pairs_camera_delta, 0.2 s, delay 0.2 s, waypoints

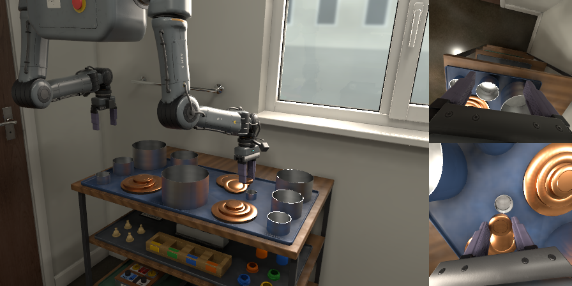R 121 130 1310, 1 98 19, -66 15 -74, 44. L -475 -79 1521, -3 96 29, 46 -25 86, 94. Base. Camera 576, 3 -96 -29

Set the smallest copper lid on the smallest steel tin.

R: position x=+13 y=+9 z=-30 rotation rx=+5.5 ry=-12.6 rz=-0.5 grip=-5 | L: position x=-1 y=+0 z=+0 rotation rx=+0.0 ry=-0.2 rz=+0.0 | base forward=-1 left=+0 turn_left=+0.0
